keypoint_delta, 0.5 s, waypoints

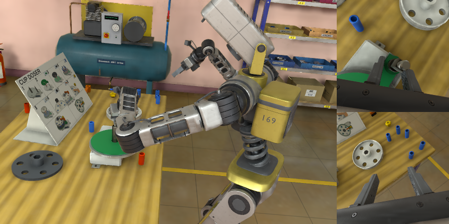R 94 518 1525, -60 74 30, 44 0 90, 60. L -150 673 1243, -20 85 49, 93 0 37, 33. Base. Camera 761, 4 44 90, 100 -9 0

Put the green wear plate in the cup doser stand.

R500500500 L500502499513500506489500496
